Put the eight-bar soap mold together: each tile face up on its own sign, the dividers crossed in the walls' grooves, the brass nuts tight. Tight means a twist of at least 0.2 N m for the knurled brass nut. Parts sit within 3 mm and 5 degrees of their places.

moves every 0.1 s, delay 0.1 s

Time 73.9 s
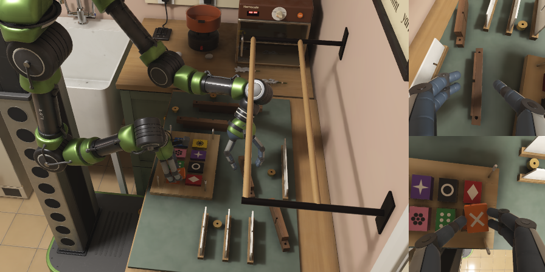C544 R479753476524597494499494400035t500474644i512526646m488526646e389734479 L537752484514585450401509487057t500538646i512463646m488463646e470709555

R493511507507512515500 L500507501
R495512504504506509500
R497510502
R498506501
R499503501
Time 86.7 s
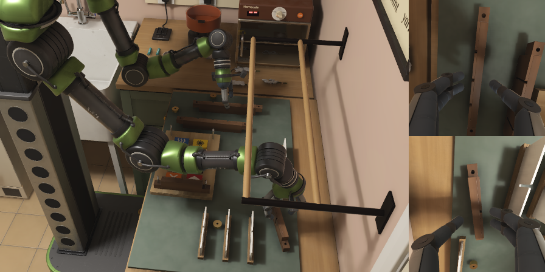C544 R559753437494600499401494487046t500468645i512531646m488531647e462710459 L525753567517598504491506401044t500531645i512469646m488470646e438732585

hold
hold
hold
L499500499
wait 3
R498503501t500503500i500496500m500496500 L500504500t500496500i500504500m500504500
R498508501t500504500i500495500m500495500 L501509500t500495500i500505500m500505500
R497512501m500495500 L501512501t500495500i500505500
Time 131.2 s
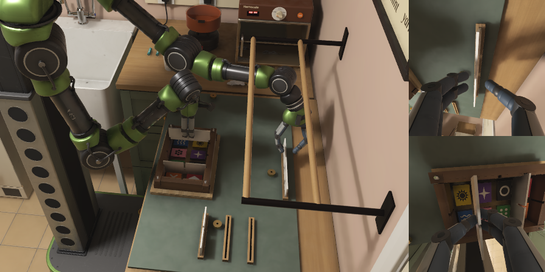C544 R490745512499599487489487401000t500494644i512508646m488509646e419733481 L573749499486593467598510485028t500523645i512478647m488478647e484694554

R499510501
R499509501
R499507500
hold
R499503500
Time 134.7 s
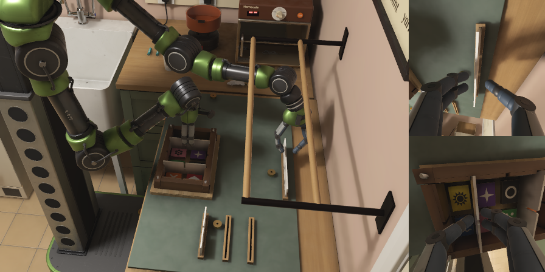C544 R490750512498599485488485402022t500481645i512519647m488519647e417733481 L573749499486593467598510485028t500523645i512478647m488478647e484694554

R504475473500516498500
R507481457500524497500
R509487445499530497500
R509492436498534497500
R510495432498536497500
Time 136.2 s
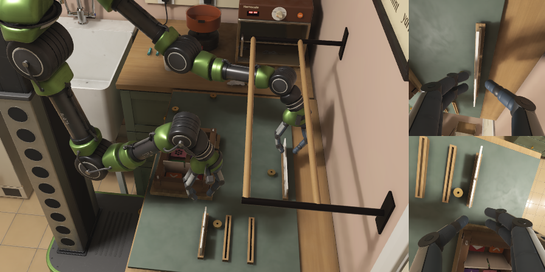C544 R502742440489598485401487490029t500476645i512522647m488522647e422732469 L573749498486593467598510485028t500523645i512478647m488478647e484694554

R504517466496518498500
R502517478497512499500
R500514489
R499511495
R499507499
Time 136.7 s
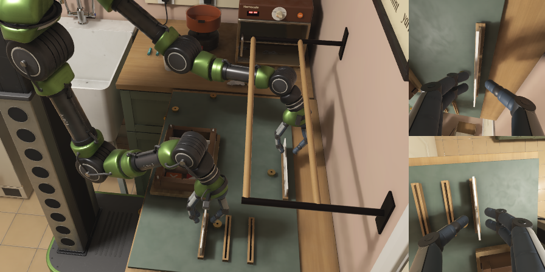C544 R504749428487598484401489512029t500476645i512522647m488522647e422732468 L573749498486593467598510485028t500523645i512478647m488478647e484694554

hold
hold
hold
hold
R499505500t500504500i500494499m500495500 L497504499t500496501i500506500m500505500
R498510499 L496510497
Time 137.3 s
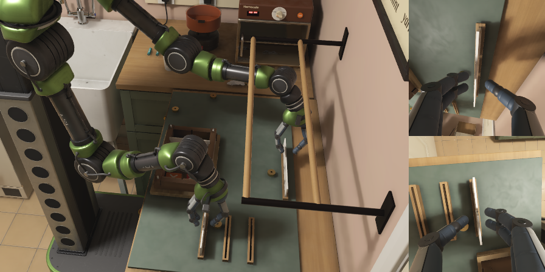C544 R504750428487598484401489513028t500477645i512522647m488522647e421732468 L573749498486593467598510485028t500523645i512478647m488478647e484694554

R497516499t500504500i500494500m500495500 L495515496t500496500i500506500m500505500
R496517499t500504500i500495500m500495500 L495516495500499500500t500494500i500506500m500505500
R497516499t500504500i500495500m500495500 L496515496t500494500i500506500m500505500
R497514499t500504500i500495500m500495500 L496513497t500495500i500506500m500505500
R498510499t500504500i500495500m500495500 L497510498t500494500i500506500m500505500
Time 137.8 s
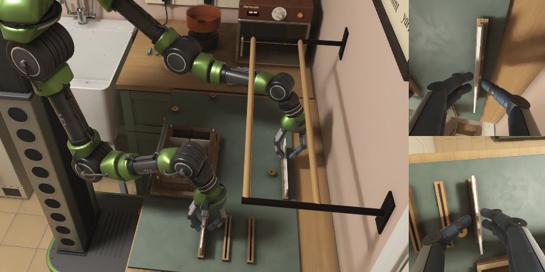C544 R503757427487598484401489513014t500483645i512513647m488514647e419733469 L572755496486593467598510486011t500515646i512487647m488486647e484694553

R498507500t500504500i500495500m500495500 L497507499t500494500i500506500m500505500
Rt500504500i500495500m500494500 Lt500494500i500506500m500505500
Rt500504500i500495500m500494500 L498501500t500499500i500502500m500505500
R499500501t500504500i500496500m500495500 Li500501499m500505500
Rt500504498i500497498m500496498 Lt500489495i500510496m500507497
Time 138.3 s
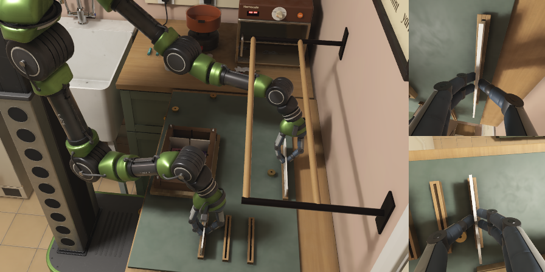C544 R503759426487598484401489512002t500488645i512507647m488507647e418733469 L571758496486593467599510486001t500510646i512492648m488492647e484694553

Rt500513493i500489494m500489494 L499500501t500478489i500517492m500513493
Rt500522487i500482490m500482490 Lt500472483i500522488m500519489
R499496501t500524486i500480490m500480489 Li500522488
R499490501 Li500523488m500520489
R499481504500498499500t500522487 Lt500475485
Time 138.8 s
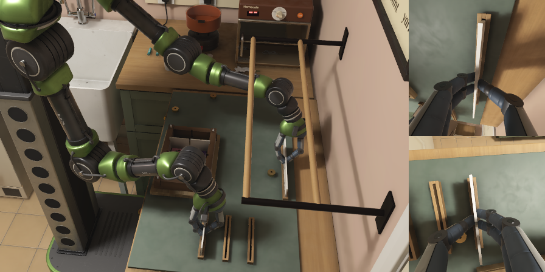C544 R502759426487598484401489512000t500491644i512506646m488506646e418733469 L571758495486593467599510486000t500507645i512493647m488493646e484693553

R498473508501495499500
R495469518502489499500
R493468531503481500500
R490471544503473500500
R488475555503467499500
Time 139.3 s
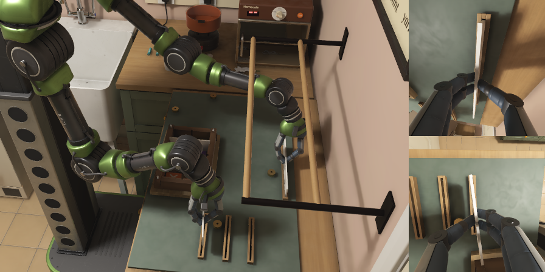C544 R501748433490598484401490498000t500491644i512505646m488506646e418733470 L571758495486593467599510486000t500507645i512493647m488493646e484693553

R486479562504463499500
R485482566503460499500
R485485567503459499500
R485487568502458498500
R485488568501458498500
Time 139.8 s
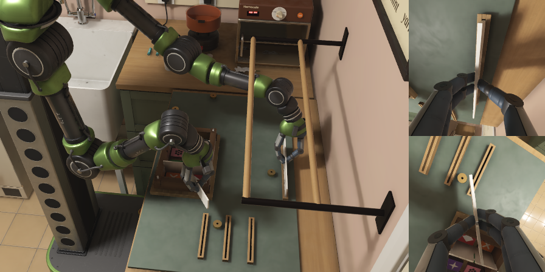C544 R496740458500599485415492447000t500491644i512505646m488506646e412734474 L571758496486593467599510486000t500507645i512493647m488493646e484693553

R485490568500458498500
R485492567498459498500
R485495566498459499500
R486499561497463499500
R488505552498468499500
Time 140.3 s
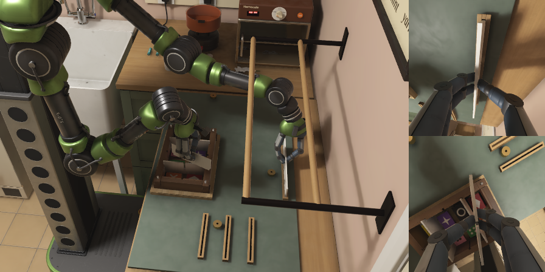C544 R491737485511598486459492409000t500491644i512505646m488506646e410734476 L571758496486593467599510486000t500507645i512493647m488493646e484693553

R491511539498476499500
R493514526499484500500
R496514515499491500500
R497512508
R498509503500498500500
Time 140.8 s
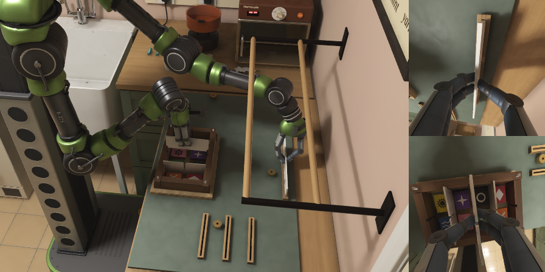C544 R488741498516598487485489402000t500491644i512505646m488506646e407735477 L571758496486593467599510486000t500507645i512493647m488493646e484693553

R499505502
hold
hold
Rt500521488i500480489m500480489
hold
R499500500 Lt500476486
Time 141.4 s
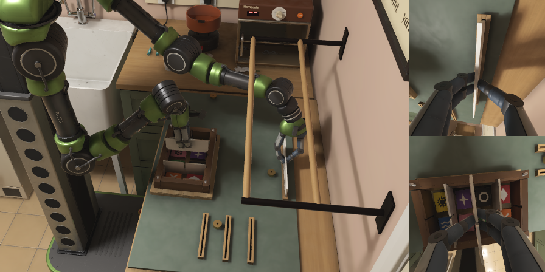C544 R488743499516598487487489401000t500491644i512505646m488506646e406735477 L571758496486593467599510486000t500507645i512493647m488493646e484693553

R499502499499501500500
R499504498498502499500
R499507499
R499509500
R499510500
R499510500
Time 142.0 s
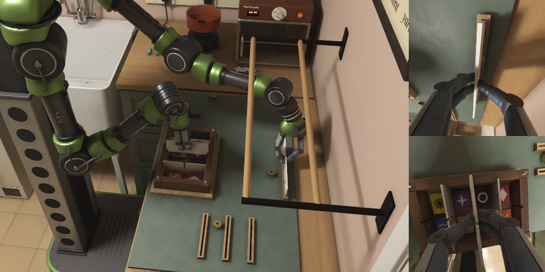C544 R488746498516598485485488402000t500491644i512505646m488506646e404735477 L571758496486593467599510486000t500508645i512493647m488493646e484693553

R499507500
R499504500 Lm500521488
R499502501
R499502502
R499502502
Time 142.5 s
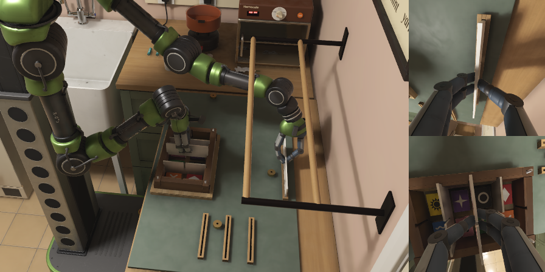C544 R488749498516598485485488402000t500491644i512505646m488506646e402735476 L571758496486593467599510486000t500508645i512493647m488493646e484693553

R499502501
hold
hold
hold
R499506501
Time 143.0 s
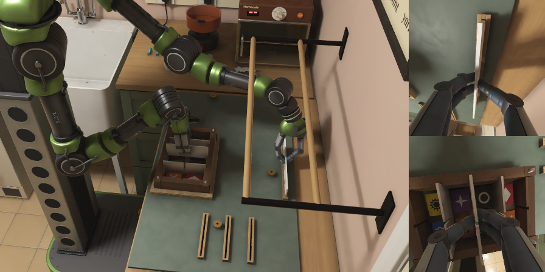C544 R488749498516598485485488402000t500491644i512505646m488506646e402735476 L571758496486593467599510486000t500508645i512493647m488493646e484693553

R499512501
R498514501
R498511501
R499506500
R500504500
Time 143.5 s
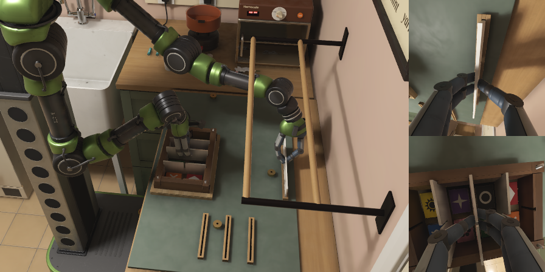C544 R488754498516598485485488402000t500491644i512505646m488506646e399735476 L571758496486593467599510486000t500508645i512493647m488493646e484693553

R500504500
R499505501
R498504501
hold
hold
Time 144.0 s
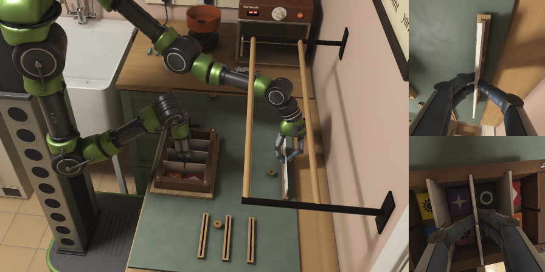C544 R488756498516598485485488402000t500491644i512505646m488506646e399735476 L571758496486593467599510486000t500508645i512493647m488493646e484693553

Rt500516493i500484492m500484492
Rt500505498i500494498m500494498
R499498500t500499500i500501500m500501500
R499496501t500498500i500502500m500502500
R500490501t500497500i500503500m500503500
R500484500t500497500i500504500m500504500
R501477497t500487501i500514500m500514500
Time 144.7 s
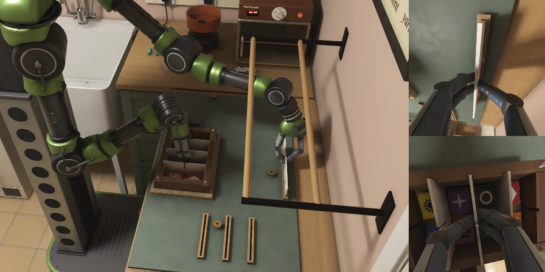C544 R488754498516598485485488402004t500487644i512508646m488509647e400735476 L571758496486593467599510486000t500508645i512493647m488493646e484693553

R503473491501501500500t500479501i500522500m500522500 L498498501
R509473481502503501500t500481501i500521500m500521500 L498493501
R514478469502506501500t500489500 L497488501
R521486455503508501500 L494482501499501499500
R525494444504510501500 L488481502497501498500
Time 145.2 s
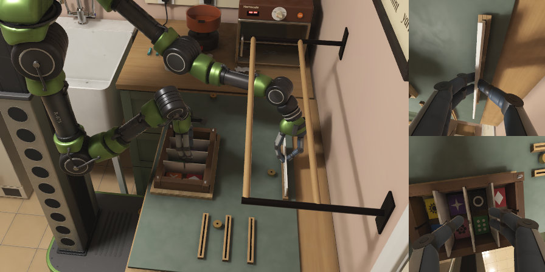C544 R492744491515598487481490402049t500466645i512532647m488532647e408734476 L571756496486593467599510486000t500508645i512493647m488493646e483695553

R527500438504510502500 L475483503494501496500t500477487m500522488
R528505435504511502500 L463487505492501495500
R528509435504510503500 L449491506491502494500
R527512434503510503500 L440492507491502494500
R525515434503509504500 L434491507493501496500
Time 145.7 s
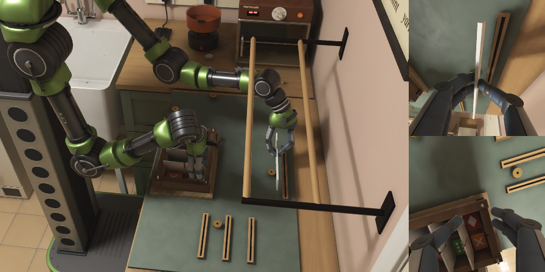C544 R503746465510599492467495406051t500465645i512533647m488533647e420733471 L559750497491591459599502484000t500508645i512493647m488493646e466714560

R522517435503508505500 L433487506
R519520439502506506500 L434483506
R516522447502504506500 L436481506500501502500
R511521460501502506500 L436479506502501503500
R506518474501501504500 L437477506503500504500
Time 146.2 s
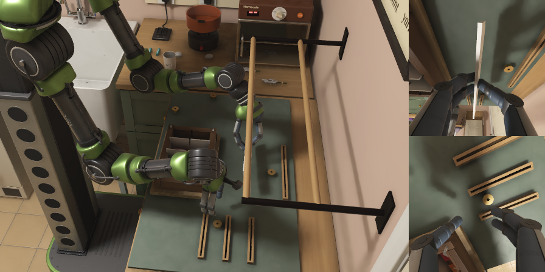C544 R512754440501600496459497409051t500465645i512533647m488533647e432728461 L532744499494589455599499484000t500508645i512493647m488493646e447727567

R502514487 L437476507503500504500
R500510495 L437477507503500505500
R499506499 L437479508503500505500
R499502501499500500500 L438482509504500505500
L444489508503500505500
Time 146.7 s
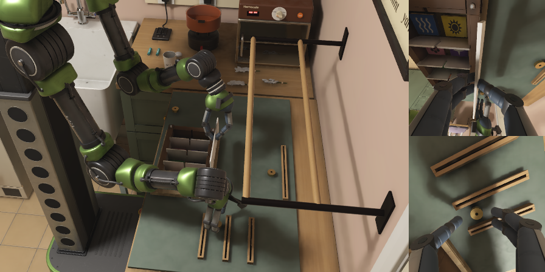C544 R513759435498600497458496409051t500465645i512533647m488533647e433728459 L507735502489590459599505484000t500508645i512493647m488493646e435731570

L453496508503500504500
L465503506502500503500
L476507505502500502500
L486509503501500502500
L494508502
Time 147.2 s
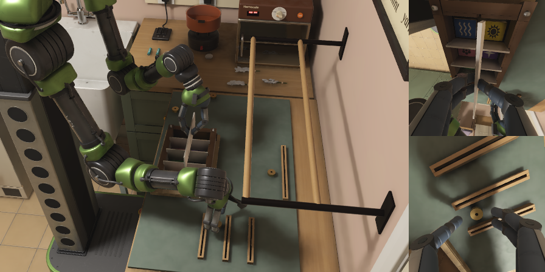C544 R513759435498600496458496409051t500465645i512533647m488533647e433728460 L491735504485591462598509485000t500508645i512493647m488493646e427733574

L498506501
hold
hold
hold
hold
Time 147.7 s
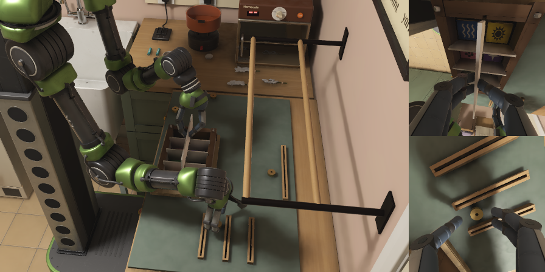C544 R513759435498600496458496409051t500465645i512533647m488533647e433728460 L490737504485591462598510485000t500508645i512493647m488493646e427733574

L499500500503500501500
L498502500506500502500
L498505500506500502500
L498508500504500501500
L499509501
L499510501
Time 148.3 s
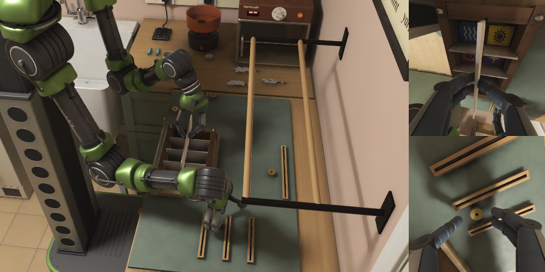C544 R513759435498600496458496409051t500465645i512533647m488533647e433728460 L490739504483593468598513485000t500508645i512493647m488493646e428733573

R499499501 L499509501
L499508501
hold
hold
hold
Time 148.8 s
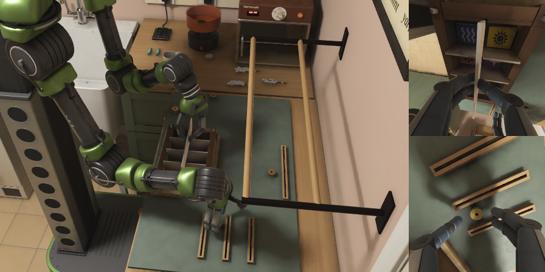C544 R513759435498600496458496409051t500465645i512533647m488533647e433728460 L490742504483593468598513485000t500508645i512493647m488493646e427733574

hold
L499503501t500478488i500523487m500522487
L499507501
L499510501
L499509501
L499507501
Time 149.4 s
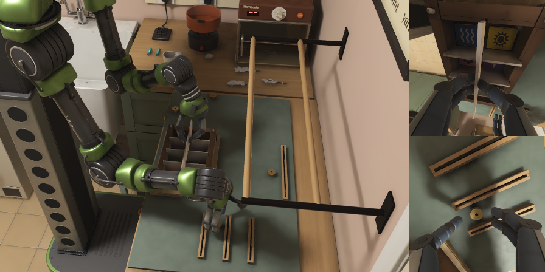C544 R513759435498600496458496409051t500465645i512533647m488533647e433728460 L490745504483593468598513485000t500508645i512493647m488493646e426733575

L498504501
L499503501
L500502501
L500505501
L499508501
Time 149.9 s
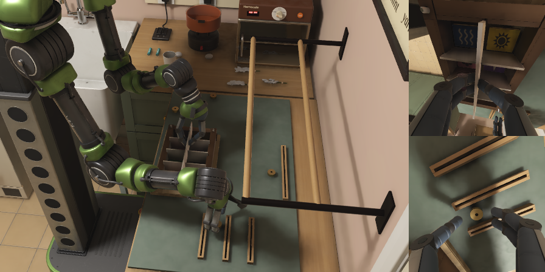C544 R513759435498600496458496409051t500465645i512533647m488533647e433728460 L490747504483593468598513485000t500508645i512493647m488493646e425733575

hold
hold
L499501501
hold
hold
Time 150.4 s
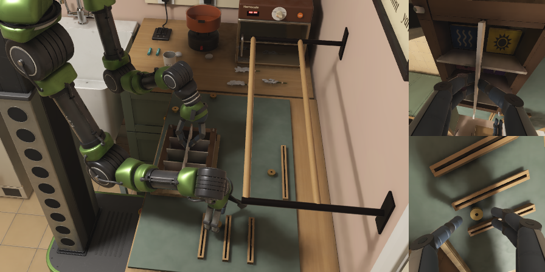C544 R513759435498600496458496409051t500465645i512533647m488533647e433728460 L489749504483593468598513485000t500508645i512493647m488493646e424734576

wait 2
L499503501
L499506501
L499508502
L499507502
L499505501
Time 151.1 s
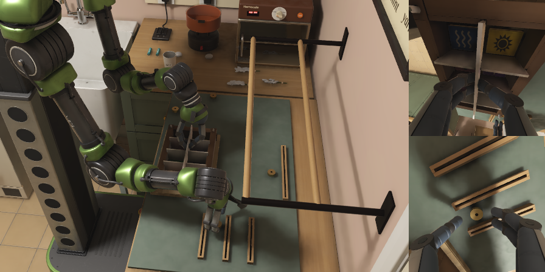C544 R513759435498600496458496409051t500465645i512533647m488533647e433728460 L489751504483593468598513485000t500508645i512493647m488493646e423734577

L499503500
L499504500
L499505501
hold
hold
